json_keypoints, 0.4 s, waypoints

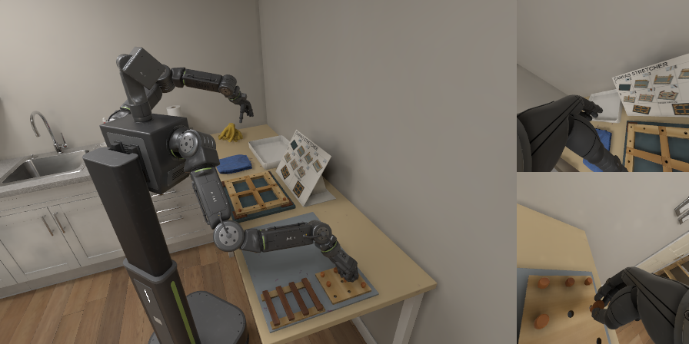R 153 -706 894, 0 0 -100, 1 -100 0, 9, tips 12 28 104, 19 49 105, 4 50 105, -8 34 49, -18 34 44. L 550 -91 1277, 0 0 -100, -100 0 0, 81, tips 13 10 103, 18 -89 104, 3 -90 105, -11 -90 102, -24 -88 86. Base. Camera -522 -829 1682, 73 48 -48, 50 -86 -8
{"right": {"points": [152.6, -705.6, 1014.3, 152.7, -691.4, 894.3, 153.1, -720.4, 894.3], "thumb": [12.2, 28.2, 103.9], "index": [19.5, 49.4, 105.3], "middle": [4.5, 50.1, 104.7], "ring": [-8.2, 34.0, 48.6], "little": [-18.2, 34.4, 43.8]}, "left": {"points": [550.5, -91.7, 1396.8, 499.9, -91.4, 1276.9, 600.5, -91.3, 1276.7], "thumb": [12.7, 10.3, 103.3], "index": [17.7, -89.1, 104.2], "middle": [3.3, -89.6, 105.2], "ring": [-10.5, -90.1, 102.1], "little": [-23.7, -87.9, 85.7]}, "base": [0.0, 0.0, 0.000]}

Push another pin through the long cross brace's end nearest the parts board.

{"right": {"points": [207.3, -608.4, 1035.0, 204.7, -598.9, 915.0, 211.1, -617.9, 915.0], "thumb": [12.3, 30.9, 103.2], "index": [19.7, 47.4, 104.4], "middle": [4.8, 48.3, 103.9], "ring": [-8.2, 35.6, 49.0], "little": [-18.2, 34.6, 44.1]}, "left": {"points": [550.4, -91.4, 1396.8, 499.9, -91.1, 1276.9, 600.5, -91.0, 1276.7]}}
